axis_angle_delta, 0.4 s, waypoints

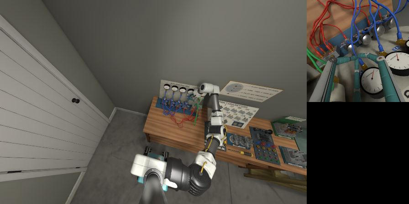R 734 -219 231, 22 22 -95, 83 47 30, 2, tips 0 -7 200, 11 -1 200, -4 -2 200. Base. Camera 36 8 1183, 49 13 -86, 25 -97 0

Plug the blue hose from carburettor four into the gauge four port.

position: 1.5 0.2 0.4; rotation: 0.19 -0.94 -0.30 1.1; gripper: 4.9; thumb: 0.0 3.1 -1.3; index: -3.9 -1.5 -2.0; middle: 3.6 -1.6 -2.1
base: 0.0 0.0 0.0
